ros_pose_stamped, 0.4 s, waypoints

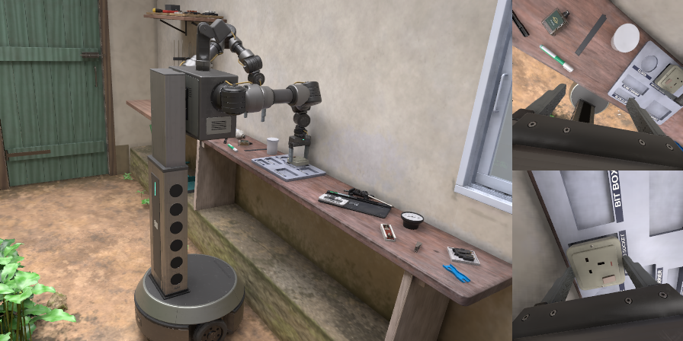R 570 -71 855, 1 0 -100, -100 0 -1, 87. L 441 180 1027, 0 0 -100, 34 -94 0, 110. Base. Camera -750 -1729 1516, 51 79 -33, 85 -52 6
right_pose: {position: {x: 0.5704, y: -0.0712, z: 0.8552}, orientation: {x: -0.709, y: 0.705, z: -0.002, w: 0.002}}
right_gripper: {position: 0.0871}
left_pose: {position: {x: 0.4411, y: 0.1799, z: 1.0267}, orientation: {x: 0.985, y: 0.171, z: 0.001, w: 0.000}}
left_gripper: {position: 0.1100}
base: {forward: 0.0000, left: 0.0000, turn_left: 0.000}

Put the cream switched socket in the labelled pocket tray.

right_pose: {position: {x: 0.5708, y: -0.0710, z: 0.8476}, orientation: {x: -0.709, y: 0.705, z: -0.003, w: 0.002}}
right_gripper: {position: 0.0793}
left_pose: {position: {x: 0.4410, y: 0.1798, z: 1.0267}, orientation: {x: 0.985, y: 0.171, z: 0.001, w: 0.000}}
base: {forward: -0.0001, left: 0.0000, turn_left: 0.000}
